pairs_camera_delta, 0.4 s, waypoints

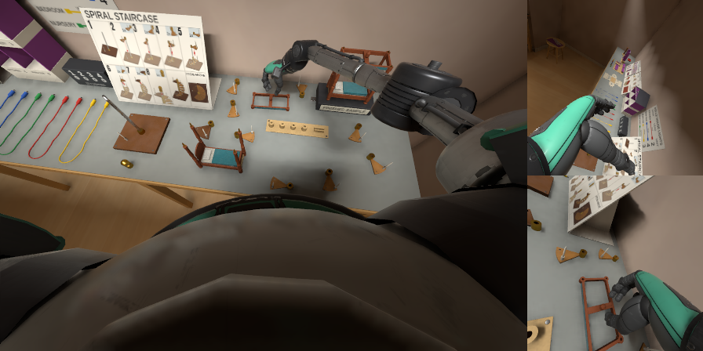R 36 -348 713, 0 37 93, -72 -65 26, 27, tips 15 26 124, 24 68 126, 6 68 125, -10 40 66, -21 39 60. L -460 -299 31, -12 -65 75, 92 -35 -15, 96, tips 15 12 123, 21 -106 124, 4 -106 125, -13 -107 122, -28 -104 102. Base. Head -8 68. Camera 604, 0 -37 -93

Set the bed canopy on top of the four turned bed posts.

R: position x=-1 y=+1 z=+4 rotation rx=+0.3 ry=+0.1 rz=+0.1 grip=-2 thumb thumb_x=+0 thumb_y=+2 thumb_z=+0 index index_x=+0 index_y=-3 index_z=+0 middle middle_x=+0 middle_y=-3 middle_z=+0 ring ring_x=+0 ring_y=+0 ring_z=+0 little little_x=+0 little_y=+0 little_z=+0 | L: position x=+0 y=+1 z=+0 rotation rx=-0.2 ry=-0.1 rz=+0.1 | base forward=+0 left=+0 turn_left=+0.1
